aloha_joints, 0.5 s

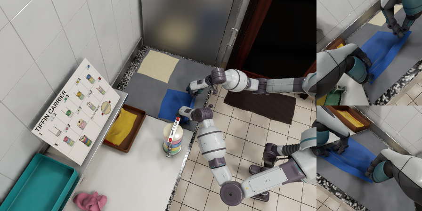R joints 61 19 -28 107 20 -92 24, 767 -84 56, 0 0 -100, 99 17 0, 0, tips 16 61 150, 31 63 154, 6 77 153. L joints 75 37 -55 105 37 -75 41, 769 96 21, 0 -1 -100, -97 24 0, 27, tips 21 -34 153, 30 -85 156, 6 -79 155. Torso joints 445. Base. Camera 629 892 1519, 20 -47 -86, -92 -39 0
[1.311, 0.653, -0.960, 1.838, 0.639, -1.303, 0.714, 0.23, 0.021, -0.034, 0.153, 0.030, -0.085, 0.156, 0.006, -0.079, 0.155, 1.063, 0.324, -0.489, 1.866, 0.356, -1.614, 0.423, 0.00, 0.016, 0.061, 0.150, 0.031, 0.063, 0.154, 0.006, 0.077, 0.153, 0.445, 0.000, 0.000, 0.000]

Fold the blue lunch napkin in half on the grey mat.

[1.306, 0.658, -0.962, 1.847, 0.640, -1.311, 0.716, 0.07, 0.021, -0.043, 0.153, 0.030, -0.071, 0.155, 0.006, -0.069, 0.155, 1.064, 0.324, -0.490, 1.865, 0.356, -1.615, 0.423, 0.00, 0.023, 0.075, 0.143, 0.029, 0.049, 0.147, 0.006, 0.075, 0.152, 0.445, 0.000, 0.000, 0.000]
